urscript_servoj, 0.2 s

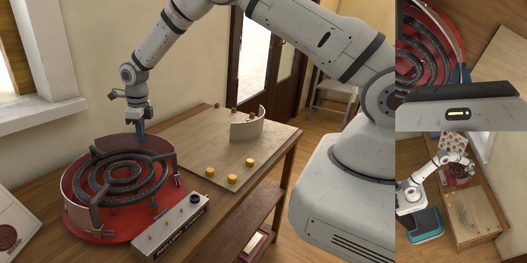R joints -9 56 79 0 45 -18, 695 97 124, 1 0 -100, 45 -89 0, 4. Torso joints 576. Base. Camera 96 593 535, 52 -72 -46, -81 -59 0
servoj([-0.1510, 0.9697, 1.3827, 0.0013, 0.7815, -0.3220])
rq_move(247)
set_torso([0.576])
set_base([0.000, 0.000, 0.0000])

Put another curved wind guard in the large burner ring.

servoj([-0.1544, 0.9737, 1.3868, 0.0040, 0.7746, -0.3205])
rq_move(255)
set_base([0.000, 0.000, -0.0001])
